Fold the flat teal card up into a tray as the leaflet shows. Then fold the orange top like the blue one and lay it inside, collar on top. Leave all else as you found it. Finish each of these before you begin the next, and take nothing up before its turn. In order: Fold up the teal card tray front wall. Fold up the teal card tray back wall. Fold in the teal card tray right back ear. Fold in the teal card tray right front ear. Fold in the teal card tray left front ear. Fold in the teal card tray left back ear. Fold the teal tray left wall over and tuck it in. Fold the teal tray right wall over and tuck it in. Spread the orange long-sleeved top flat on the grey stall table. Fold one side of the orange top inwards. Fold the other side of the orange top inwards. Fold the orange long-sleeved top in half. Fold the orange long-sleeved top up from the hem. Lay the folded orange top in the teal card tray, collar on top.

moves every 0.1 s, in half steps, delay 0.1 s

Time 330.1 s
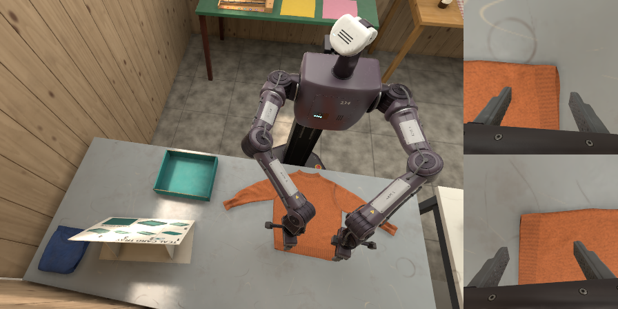C562 R553784300499600495500505600088e519690366 L606789287500600491465492407078e657692340

R514438534501472502500 L504468502495528496500
R515436538500470503500e491458511 L506468501495528496500
R521436539500470503500e497440517 L506470501497530495500
R520438542501470502500e502442516 L504470499494530495497
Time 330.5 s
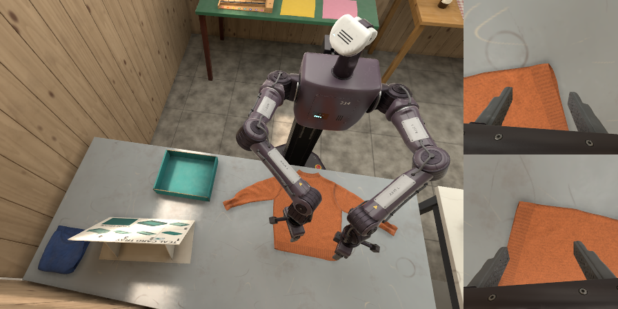C562 R556771307499600494477505597088e515680369 L607783287501599488445490417075e659686341

R523442543501468502500e500450517 L504470499494530495500
R524442544501468502500e504448519 L503472498495532493500
R522444545501468502500e505450521 L505474497494532495500
R524448544501468502500 L505474497495532496496
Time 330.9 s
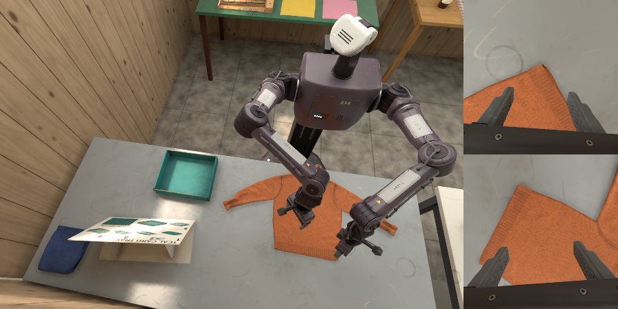C562 R561757316499600494454505589088e514667374 L608776286502599483426490433072e660681342

R524452541500468500500 L505474497495532496500
R523456540500468500500 L505478497494532495500
R524458537502468499500e508460521 L504482495495530493500
R524460534500468497500e509458526 L503482493495530493497
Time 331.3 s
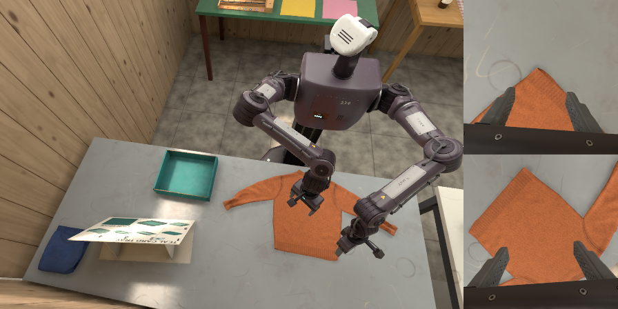C562 R566747325500600494433504574088e513659379 L609771285501598479411491454068e663676343

R524462534498470497500e501472522 L503482493495530496500e496482505
R524466534498470497500 L504484495495528496500
R526468533499470498500 L501486494495528496500
R525470531499472498500 L503490493495528496497e504502499
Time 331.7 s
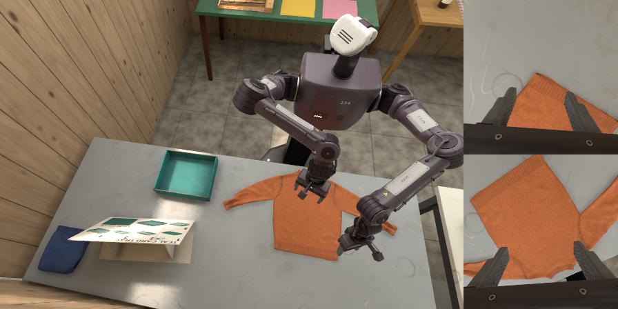C562 R571738332503600493417507556088e513652385 L609768283499597475403493476065e663672344

R526472530499474498500 L504492492495526496500e504504499
R525474529498474497500 L504492492495526496500
R525478529498474497500 L503492490495526496500
R525478529499474498500 L500494490495524496500e500506497
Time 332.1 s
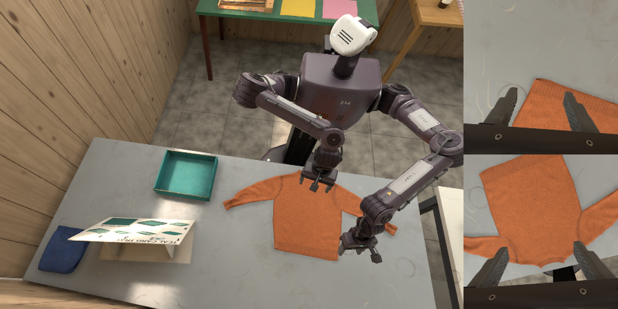C562 R577732339506600493407508537088e513649388 L610766281497596472400496497062e665671345

R524482527499476498500 L501496492497522495500e499510496
R523484525499478498500 L503498490497522495497
R513490518499486498500 L501498494496514498500
hold
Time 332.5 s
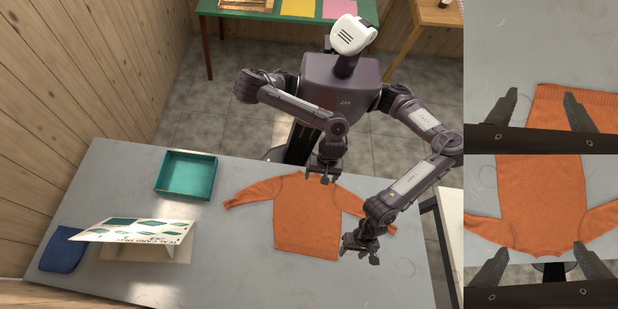C562 R582728344509599493402510519088e513646390 L610766278495595470401500516062e666671345

L500498503500500500500
hold
hold
hold
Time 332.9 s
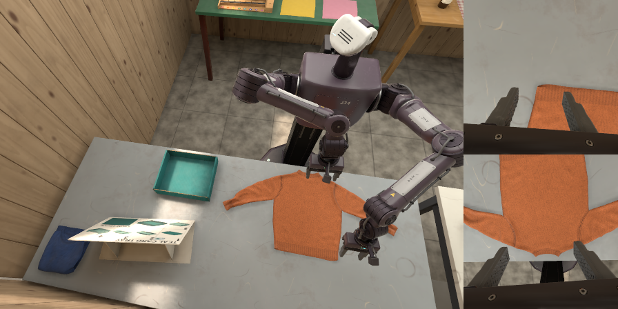C562 R583728345509599493402510517088e513646390 L610765278495595470402500517059e666671345

R527514510501500502496 L501508504503500500500
R555528520501500502491 L500518507506500501495
R565534523501500502500 L502524506506500501500
R562534522501500502493e551506469 L502524506506500501492
